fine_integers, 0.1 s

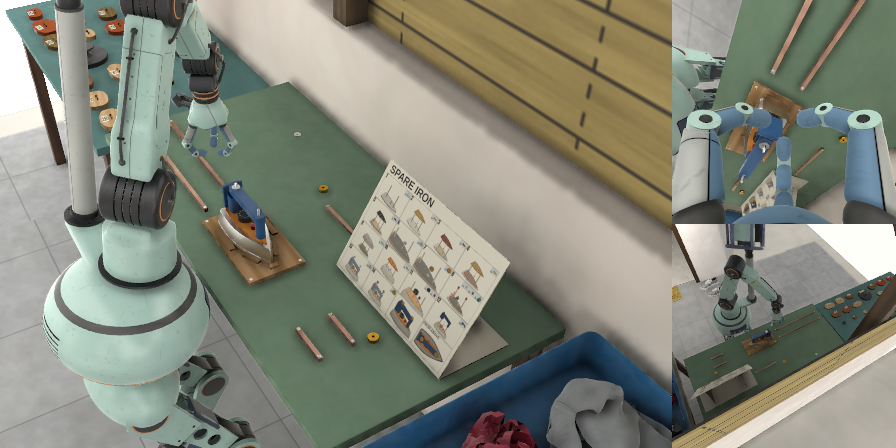R 234 270 173, 0 0 -100, 100 0 0, 32, tips 0 -24 132, 21 12 133, -21 12 133. Base. Camera -322 -1251 1246, 39 67 -63, 86 -51 0
23366,27019,17329,22177,22243,81,3197,0,-2399,13219,2095,1207,13270,-2070,1171,13269,0,0,0

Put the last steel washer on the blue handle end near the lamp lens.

23347,27043,17325,22174,22239,76,3213,0,-2417,13224,2111,1205,13263,-2085,1169,13262,-440,3166,15
